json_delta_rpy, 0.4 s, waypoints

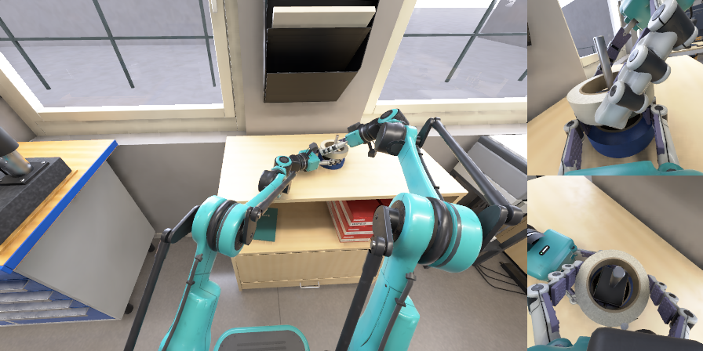R 733 -320 475, 54 43 -73, 60 -80 -3, 108. L 725 -339 447, 38 -92 -8, -92 -38 0, 64. Camera 55 -6 967, 73 -3 -69, -5 -100 0

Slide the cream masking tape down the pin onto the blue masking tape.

{"right": {"position": {"x": -3.2, "y": 3.9, "z": -1.0}, "rotation": {"roll": 0.5, "pitch": 0.0, "yaw": 8.1}, "grip": 0.85}, "left": {"position": {"x": 4.0, "y": -0.1, "z": -7.0}, "rotation": {"roll": 0.2, "pitch": 0.1, "yaw": -4.4}, "grip": 0.42}}
